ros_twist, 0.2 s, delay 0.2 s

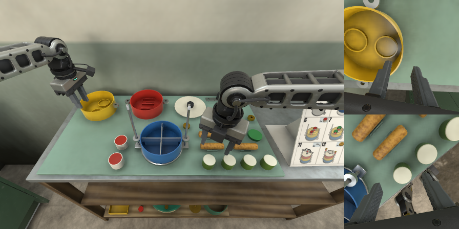R 373 -133 118, 0 -1 -100, -51 -86 1, 64. L 569 355 124, 0 0 -100, -98 18 0, 32. Base. Head 0 46. Camera 120 0 516, 69 0 -72, 0 -100 0

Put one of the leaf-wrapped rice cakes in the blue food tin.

right_twist: {linear: {x: -0.033, y: 0.020, z: -0.147}, angular: {x: 0.04, y: 0.00, z: 0.04}}
right_gripper: {position: 0.064}
left_twist: {linear: {x: 0.000, y: 0.000, z: 0.000}, angular: {x: 0.00, y: 0.00, z: 0.00}}
left_gripper: {position: 0.032}
cmd_vel: {linear: {x: 0.000, y: 0.000}, angular: {z: 0.00}}
head: {pan: 0.00, tilt: 0.00}
